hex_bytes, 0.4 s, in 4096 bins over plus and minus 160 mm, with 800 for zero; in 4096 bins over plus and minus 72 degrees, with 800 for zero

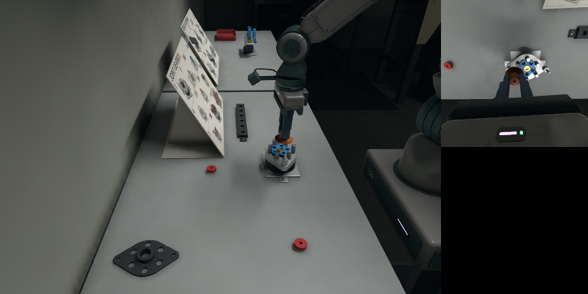R 162 420 715, 0 100 -1, -6 1 100, 20. Camera 563, -1 55 84, 100 1 0

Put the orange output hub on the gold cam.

7A19769B07F78097F0FF0
